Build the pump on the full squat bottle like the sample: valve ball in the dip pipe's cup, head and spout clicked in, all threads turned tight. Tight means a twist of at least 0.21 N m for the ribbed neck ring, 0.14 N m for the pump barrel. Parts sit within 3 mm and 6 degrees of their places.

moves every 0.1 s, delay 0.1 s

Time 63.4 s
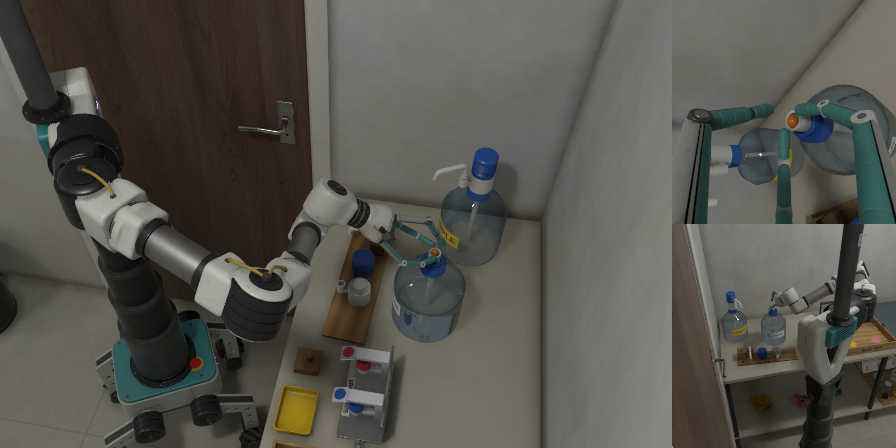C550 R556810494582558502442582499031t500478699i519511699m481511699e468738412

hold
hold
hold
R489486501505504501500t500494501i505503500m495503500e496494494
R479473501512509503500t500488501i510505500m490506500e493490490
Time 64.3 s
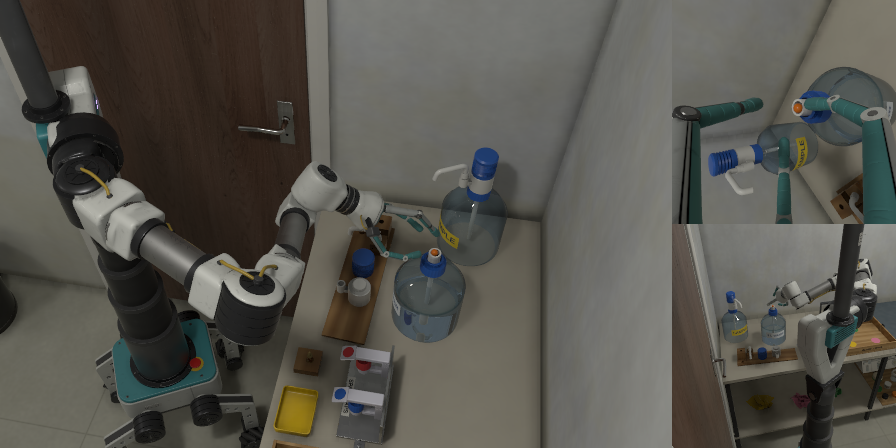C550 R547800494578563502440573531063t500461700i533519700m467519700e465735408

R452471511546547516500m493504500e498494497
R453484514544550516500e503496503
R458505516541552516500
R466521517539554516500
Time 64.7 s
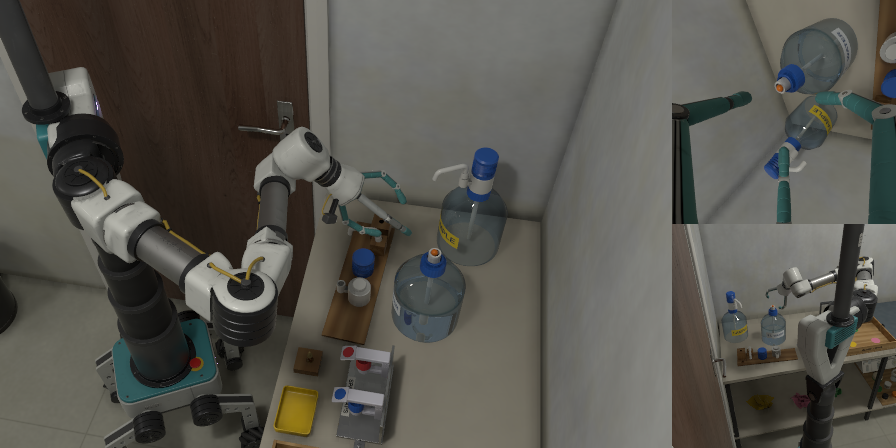C550 R531790497565576502464529589089t500449700i544525700m456526700e464732407

R475535515537556516500
R483541513535557516500
R488545511532559516500e506523511
R491546510529560515500e505522510
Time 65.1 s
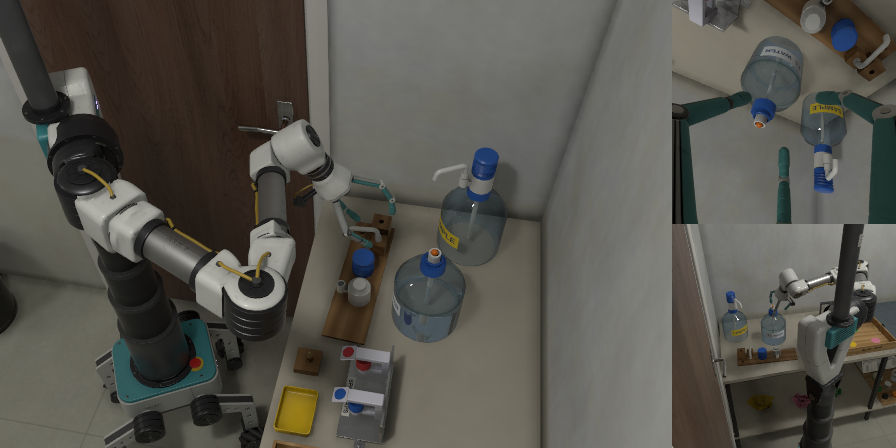C550 R520800502550586501526484595089t500449700i544525700m456526700e468738412

R494548509526562515500
R496549507524563515500
R497550506521564515500
R498551505518564514500e501529512
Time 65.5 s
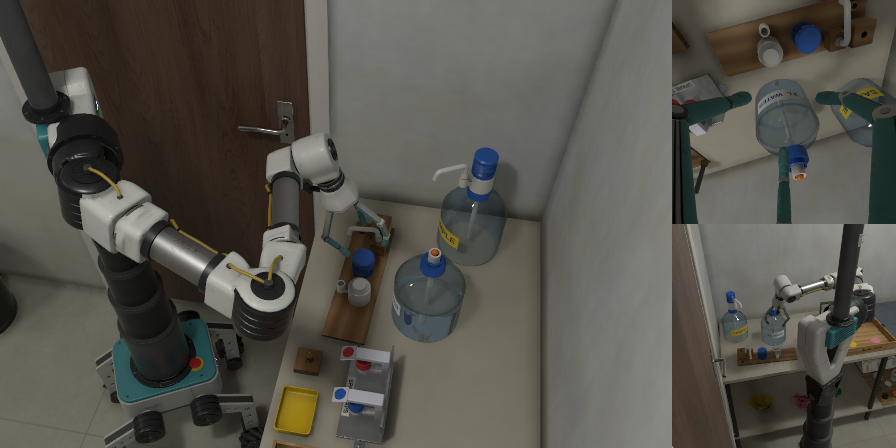C550 R517818505533594500584470545089t500449700i544525700m456526700e470746417

R499554505515565514500e501529514
R499556504512565514500e500529514
R500556503509562513500e499530515
R500553502506556512500e499529516
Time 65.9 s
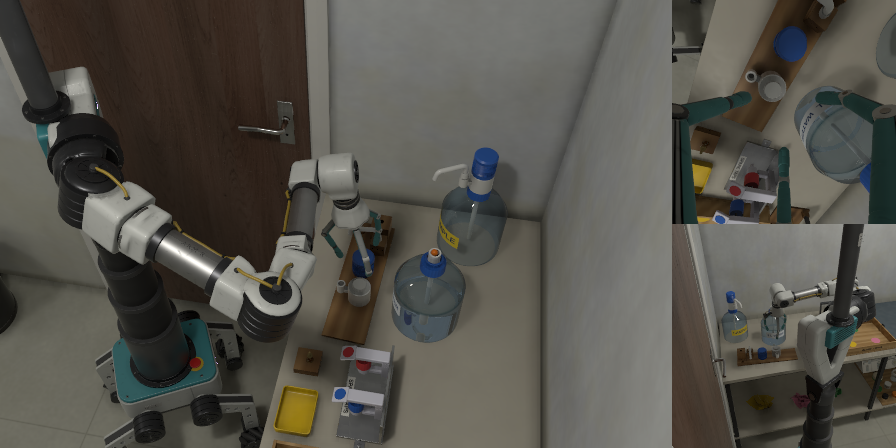C550 R516837507515599500593485467089t500449700i544525700m456526700e471756422

R500546501503546510500e499525515
R500537501502536508500
R499522501501522504500
R499510500
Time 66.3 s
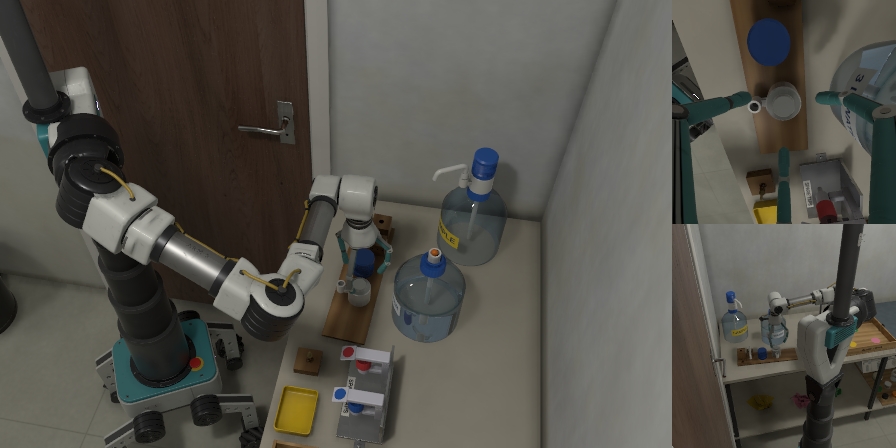C550 R515854507501600500560499420089t500449700i544525700m456526700e471765428

hold
R499499501
hold
hold
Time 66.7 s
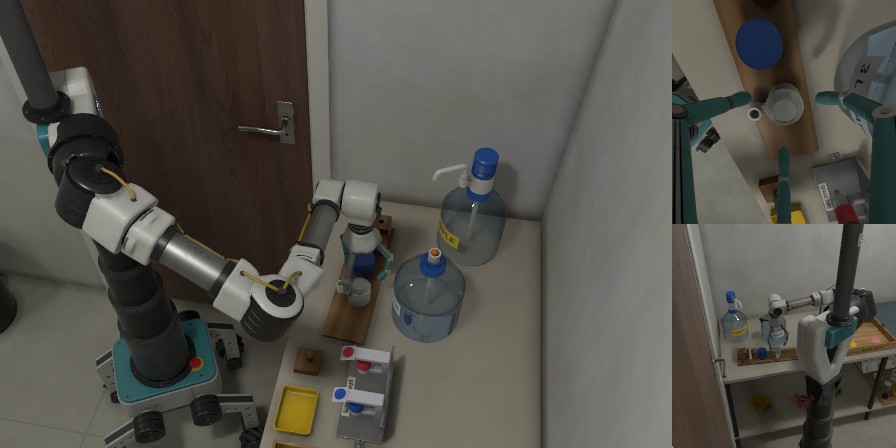C550 R515857507500600500552500415089t500449700i544525700m456526700e470767428

R499506501t500505500i496498500m504498500
R499514501499500500500
R499521500t500505500i496498500m504497500
R499523500t500505500i496497500m504497500
R499521500500500500500t500505500i496497500m504497500
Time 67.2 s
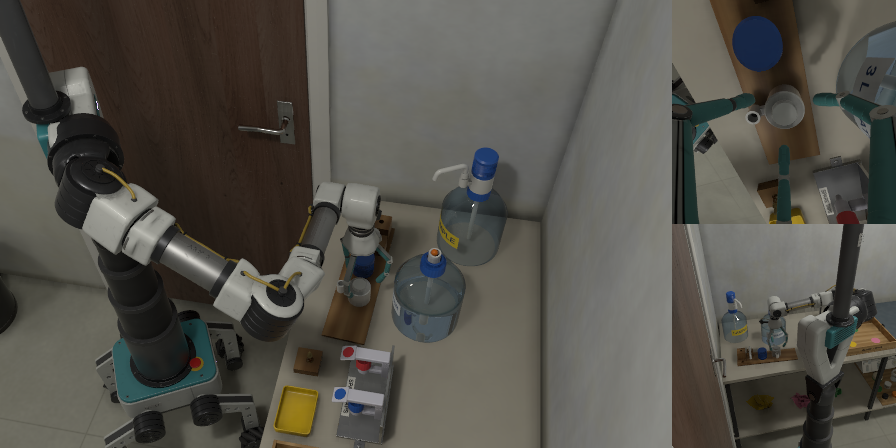C550 R515860507500600500553500415082t500453700i541524700m459524700e470769430

R499517500t500505500i496497500m505498500
R498511501t500505500i495498500m505498500
R498505501t500505500i495498500m505498500
R499501501t500505500i495497500m504497500
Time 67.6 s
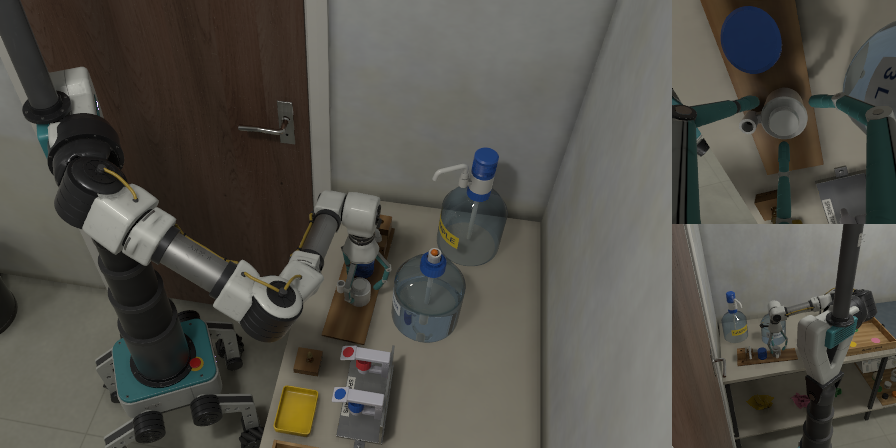C550 R515867507499600499553500415070t500459700i536520700m464521700e470772431

Rt500505500i495497500m504497500
Rt500505500i495497500m505497500
R499499500t500505500i495497500m505497500
Rt500505500i495497500m505497500
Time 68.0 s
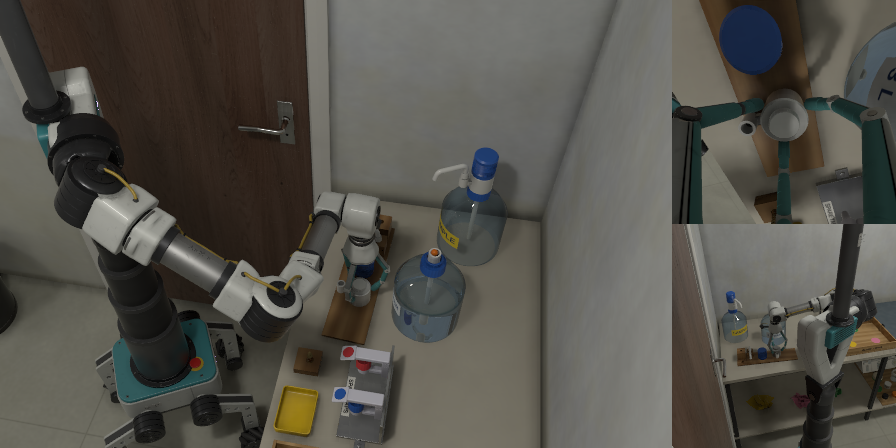C550 R515868507500600500553500415058t500465700i530517700m469518700e469772431

Rt500504499i494497498m505497498
Rt500510497i486492496m513493496
Rt500516495i479488493m521488493
Rt500517495i478487493m522487493
R499496501500498500500t500516496m522487494
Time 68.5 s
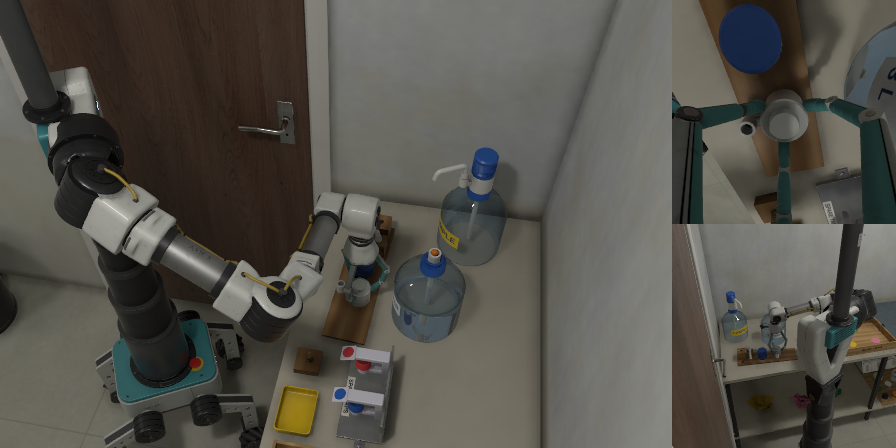C550 R515868507500600500553500415051t500469699i528516699m471517699e469772431

R499483501500492500500
R501466500500482500500e506480493
R505446499500465500500
R510433497500448500500
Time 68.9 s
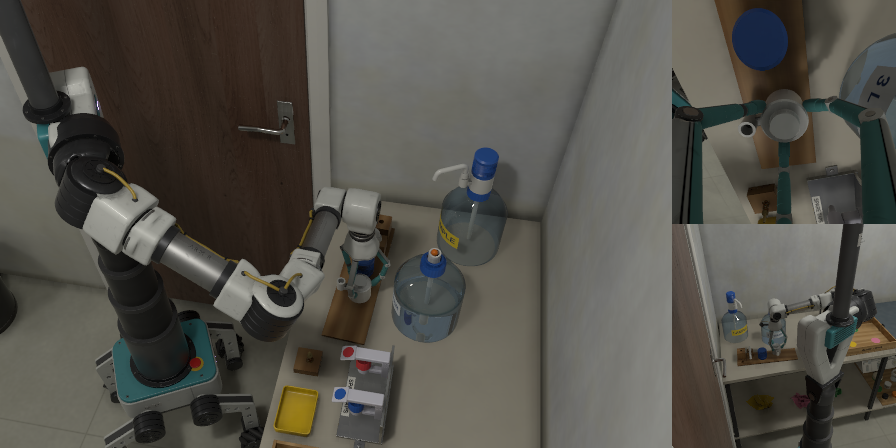C550 R515864507500600500560500420051t500469698i528516699m471517699e470770430

R515429495500437500500
R519430494500431500500
R522434493499430500500e509463498
R524436493499429500500e509464501
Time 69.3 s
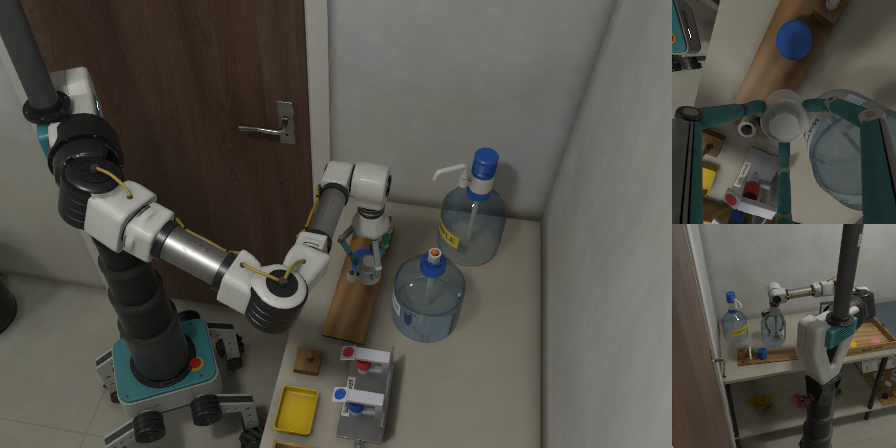C550 R521839505501600500599499485051t500469698i528516699m471517699e473757427

R527439493499429500500e508466503
R528442492500429500500e507470504
R530443491500428500500e508472508
R532443490499428500500t500515497i478488494e507472509
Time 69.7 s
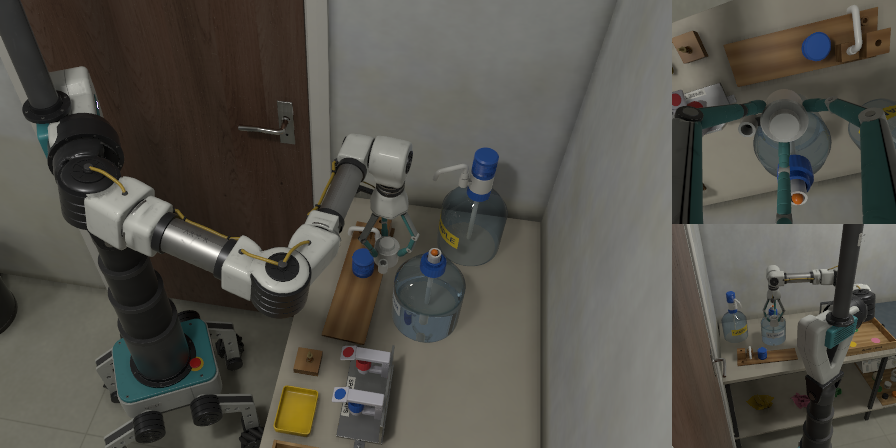C550 R531818502501600500577499563051t500469698i528516699m471517699e476746427

R536443489499428500500
R539445488499430500500
R544451487499434500500
R545462487500440500500
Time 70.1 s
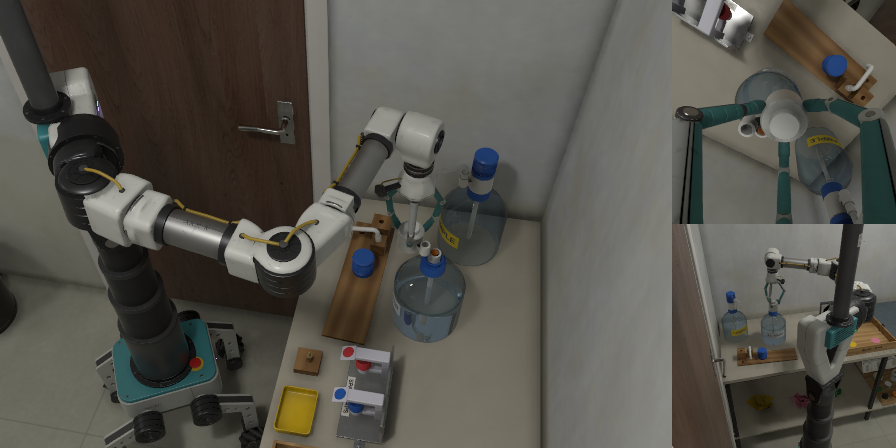C550 R544799498500600500505500600051t500469699i527516699m471517699e479736432

R536485489500452500500
R523505493500464499500
R510512496499479499500e502502507
hold
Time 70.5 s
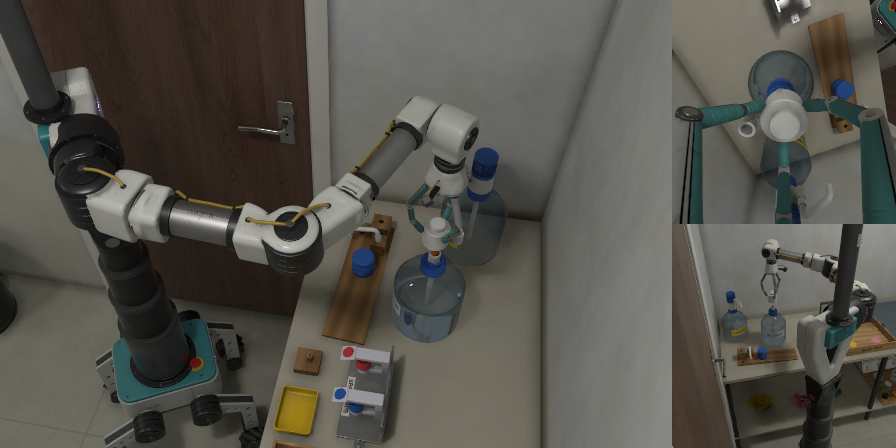C550 R556795495499600501452499588051t500469699i527516699m471517699e482733440

hold
R498499501
R498499501500500499500
hold
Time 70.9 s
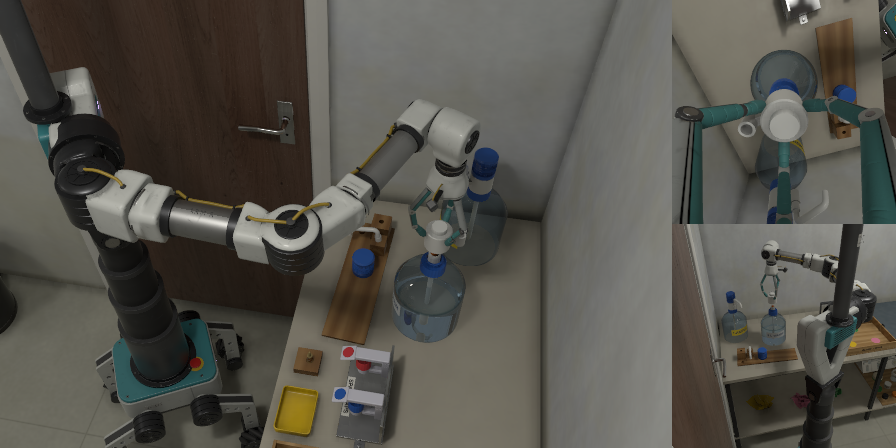C550 R557796494500600500448500585051t500469699i527516699m471517699e482732440

hold
hold
R498509500
R498519500i477489493
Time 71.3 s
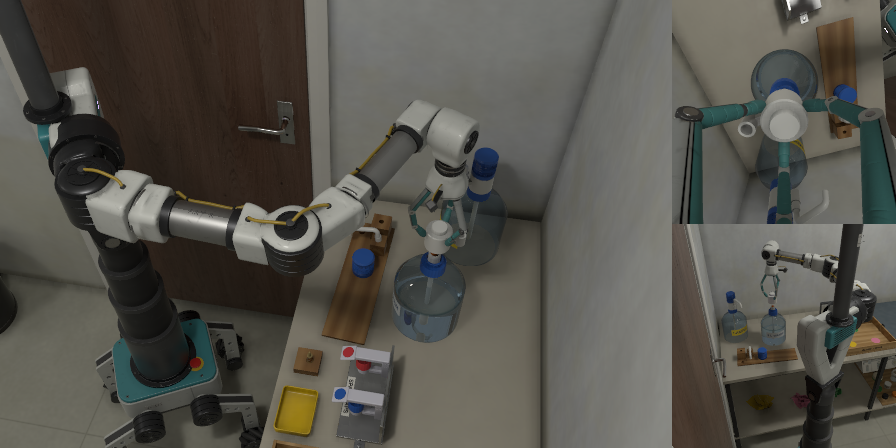C550 R557796494501600500447500585051t500469699i527516699m471517699e482733440

R498528500501500501500
R498529500
R498526500
R498520501
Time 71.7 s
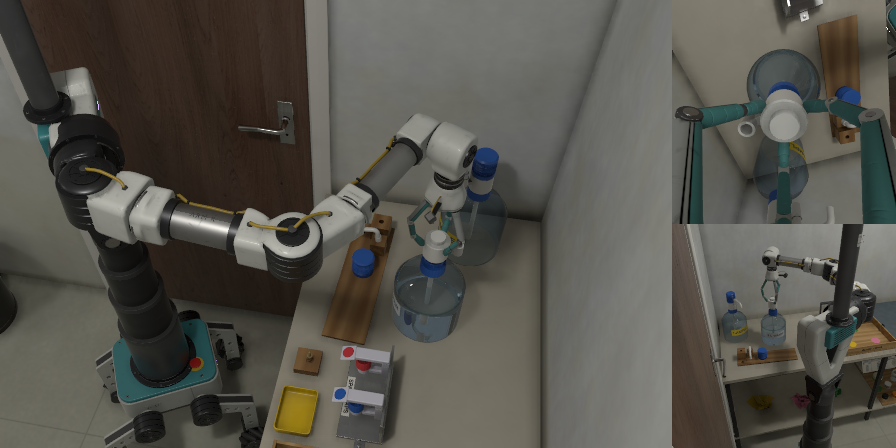C550 R557806494500600501448499585051t500469699i527517699m471516699e482737440

R498514501i479488494m523488494
R498508501500501500500
R498504501500509500500
R498502501500520500500
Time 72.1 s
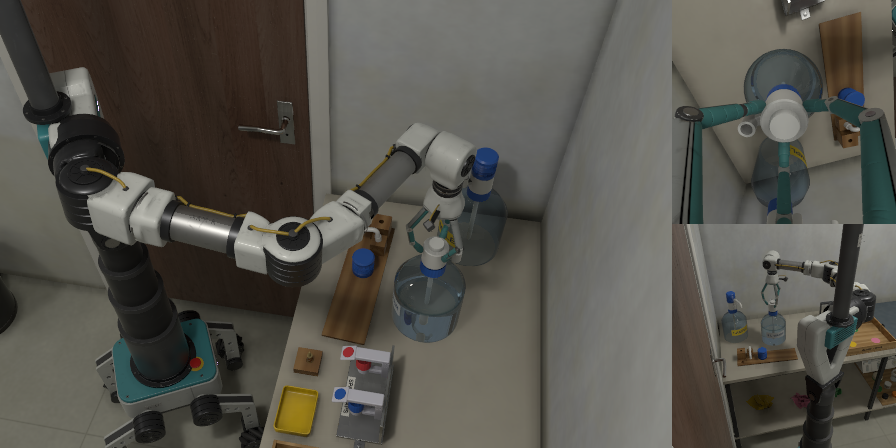C550 R557810494500600501448499586051t500469699i527516699m471517699e481739439

R498502501500536500500
R498502501500548500500e501502501
R498502502500559500500
R498502502500566500500
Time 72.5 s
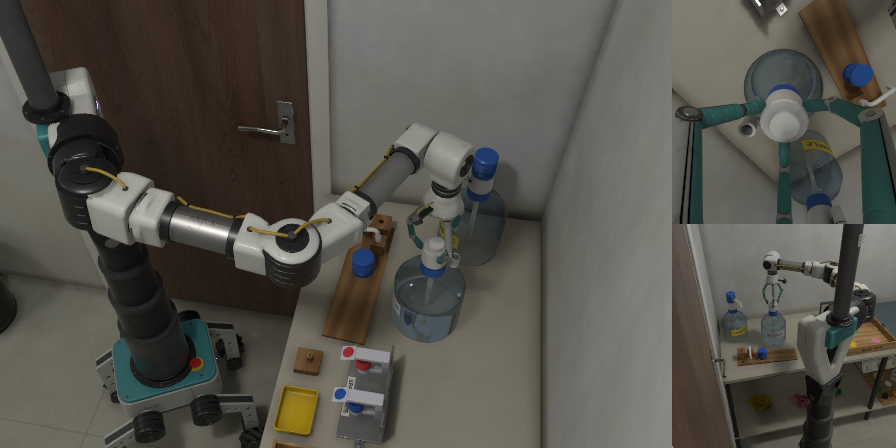C550 R557811494500600501488499599051t500469699i528516699m472517699e481740439

R498502502500569500500e500502500
R498502502500570500500i477490494
R498502502501571500500
R499502502501571500500
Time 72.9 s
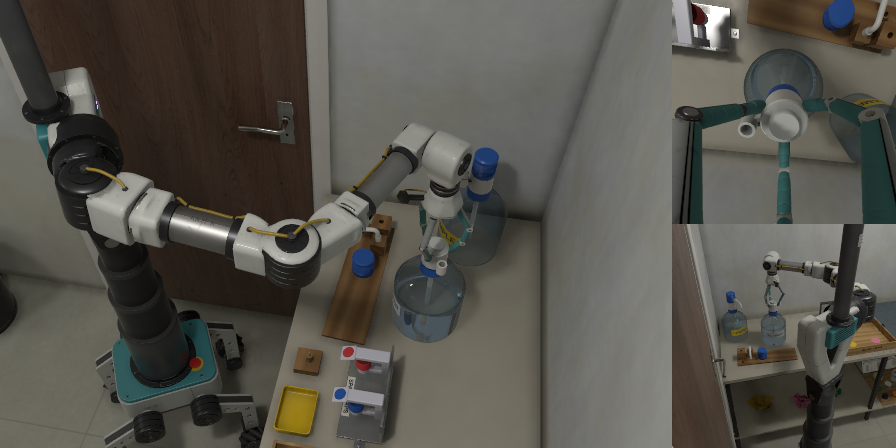C550 R556811494502600501563499578051t500469699i527516699m471517699e481740439

R499502502501571500500e501504503
R499502502500571501500
R499502502500571500500
R499502502500571500500
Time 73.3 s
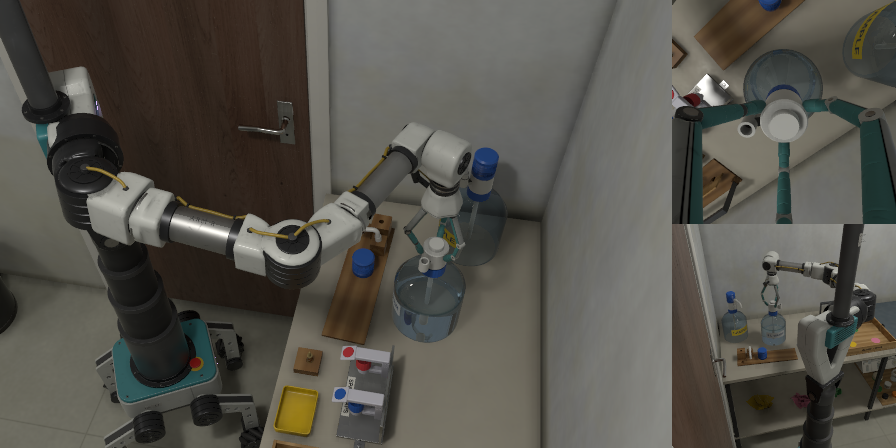C550 R557811494501600500600499506051t500469699i527516699m471517699e481741439

R500502502500571500500e500504504
R500502501500571500500
R500502501500571500500
R500502501500570500500e501504505
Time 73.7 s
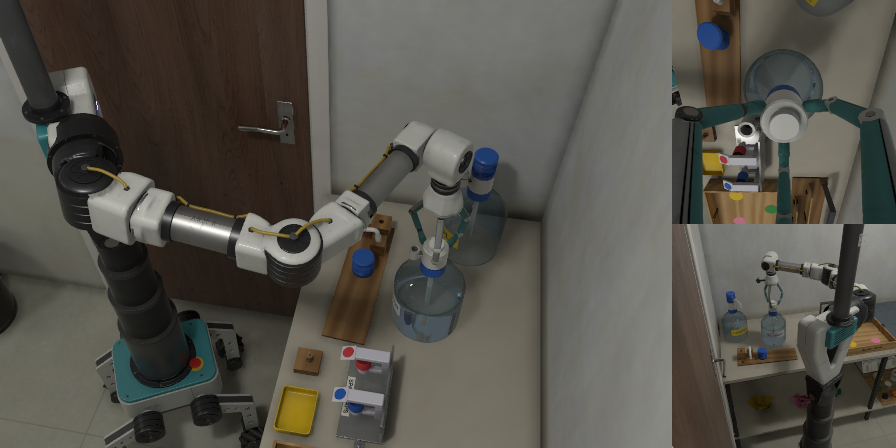C550 R557811495501600499571498430051t500469699i527516699m471517699e482743441

R500502501500570500500
R499502501500569500500
R499502501500564500500
R499502500500554500500t500514497i478488493e500504502
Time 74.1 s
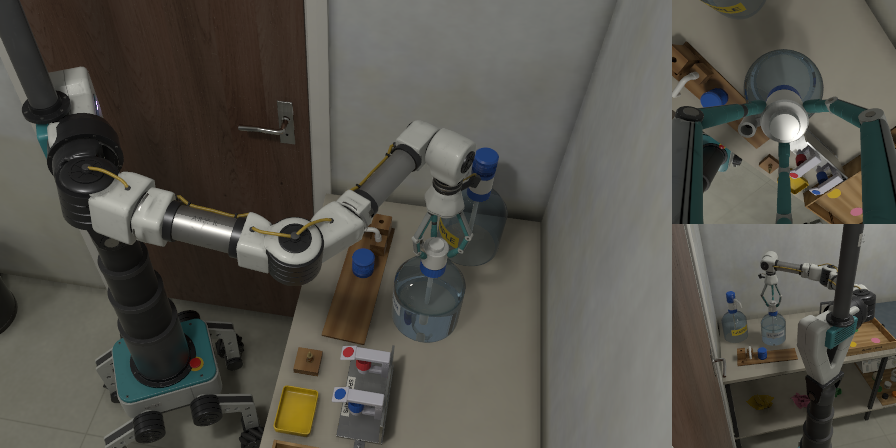C550 R557811495500600499498499400051t500469699i527517699m471517699e482744443

R499502500500535500500
R499502501500518500500
hold
hold
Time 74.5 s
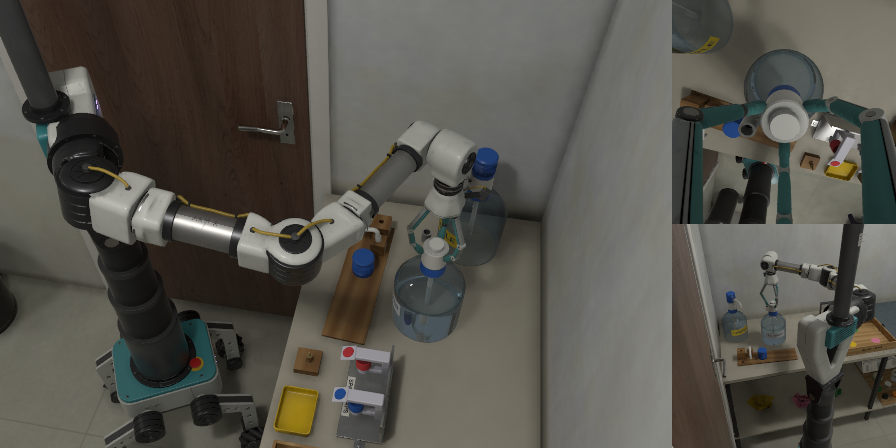C550 R557811495499600499460499409051t500470698i527517699m471517699e482744443

hold
R499499501
hold
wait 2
R498498501
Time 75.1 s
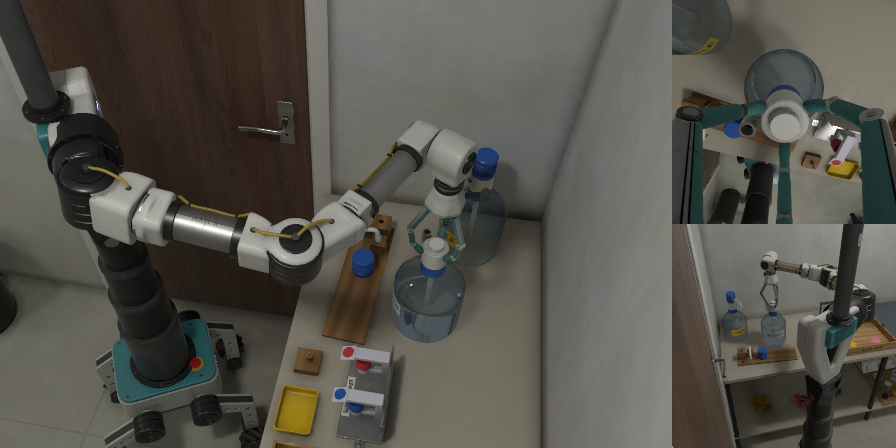C550 R557811494499600499459499409051t500470699i527517699m471517699e482744443

hold
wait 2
R499499501t500513498i479489494m521488494
R499501501t500506499i490495498m510494498
R498502501500499499500t500499500i500500501m500500501
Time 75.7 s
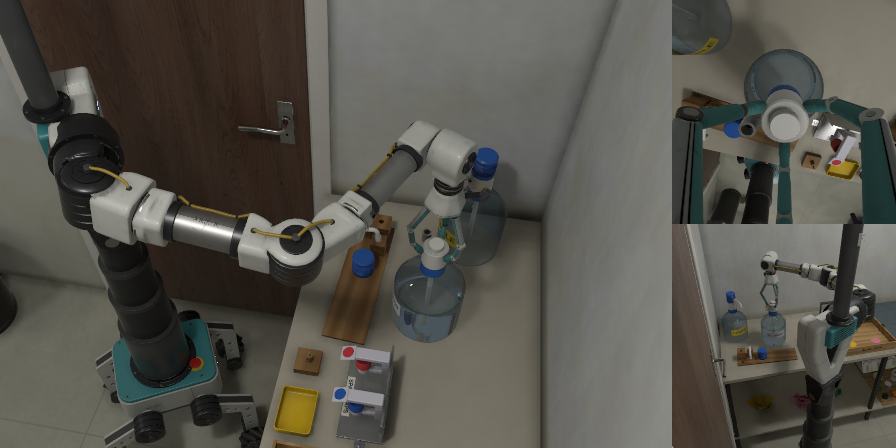C550 R557811494499600499459499409051t500469699i527517699m471517699e482744443

R498499501i501500500m499500500
R498496501500497500500t500498500i501500500m499501500
R499490501500493500500t500498500i501501500m499501500
R498485501500487500500t500497500i502501500m498502500
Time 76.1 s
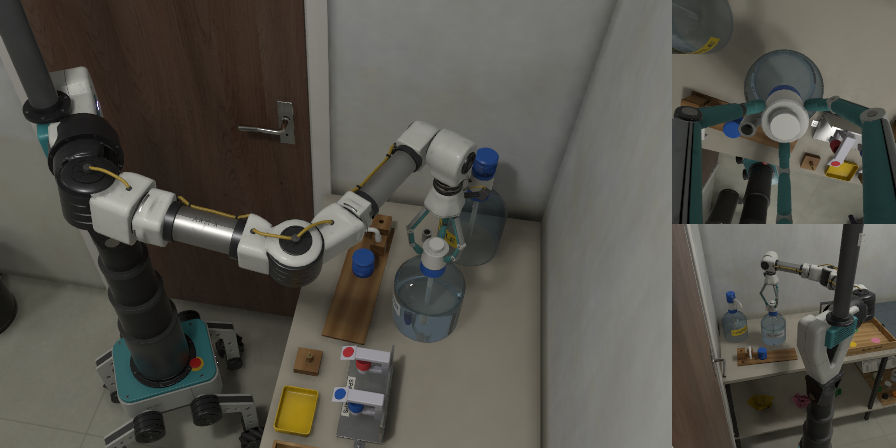C550 R557811495499600499461499408056t500467699i529518700m469519700e482744442

R498484501500476500500t500493501i506503500m494503500
R497488501499464500500t500493501
R498493501500448500500m497501500
R498496502500436499500e500494497
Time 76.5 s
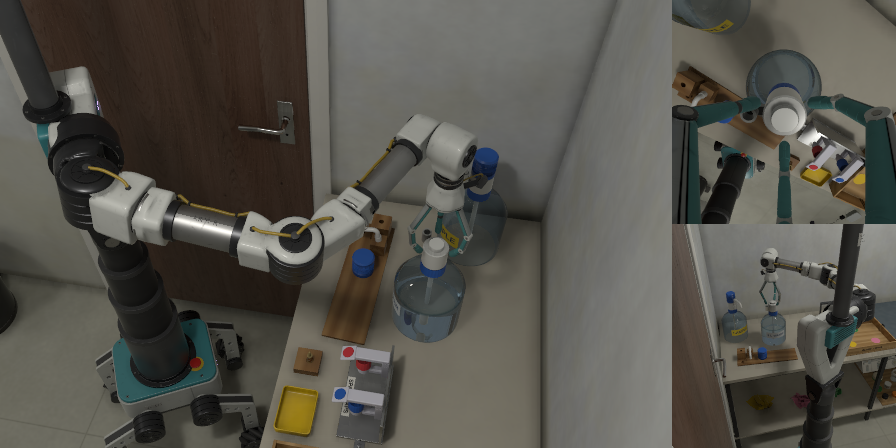C550 R557807495500600499491499400068t500460700i535521700m464521700e482743442

R497498501500429499500m500499500
R497498500500426499500i501500500
R496498500500425500500
R497498500500425500500e500496497
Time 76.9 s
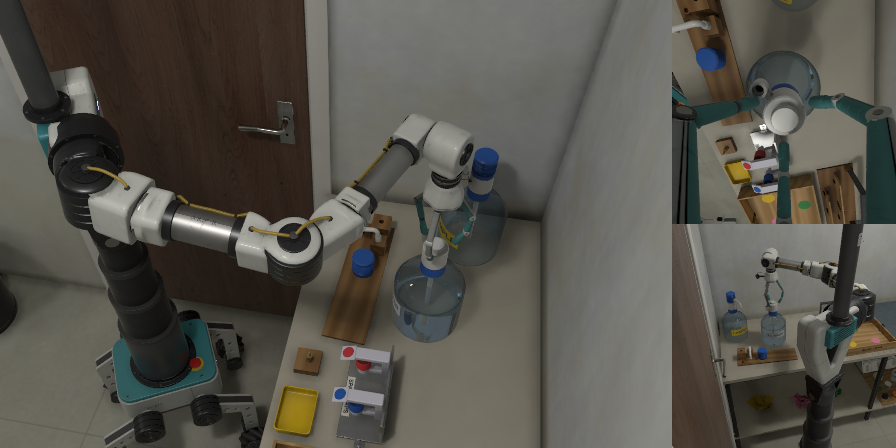C550 R557806495502600499568498426070t500459700i535521700m464521700e482741441

R497498500499425500500
R498498500499425500500
R497498500500425500500
R498498500500425500500e500498499
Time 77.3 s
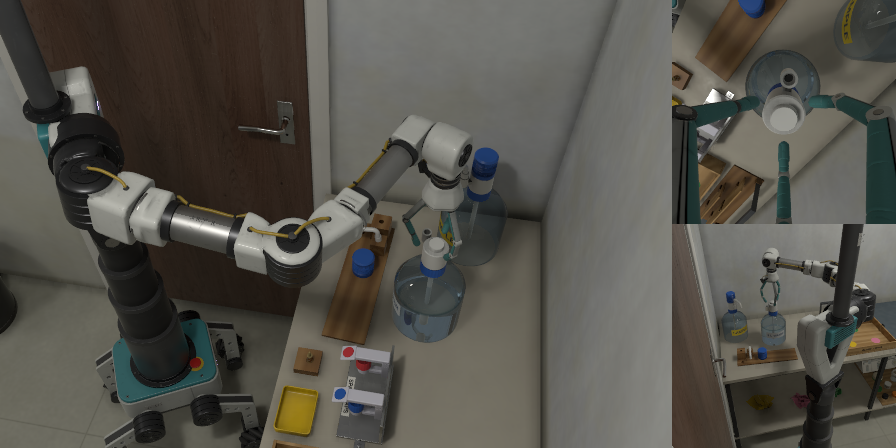C550 R557806495502600500600498495070t500459700i536521700m464521700e481740439

R498498500500425500500
R498498500500425499500
R498498500500425499500e500497499
R499498500499425499500
